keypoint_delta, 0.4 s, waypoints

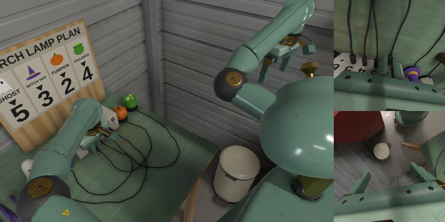R 364 439 636, 0 100 0, -81 0 -58, 110. L -275 651 483, -13 99 9, -59 -1 -81, 11. Base. Camera 1551, -1 69 72, 100 2 0

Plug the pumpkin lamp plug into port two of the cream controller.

R500500500 L499500502505500509492500491 B500500500
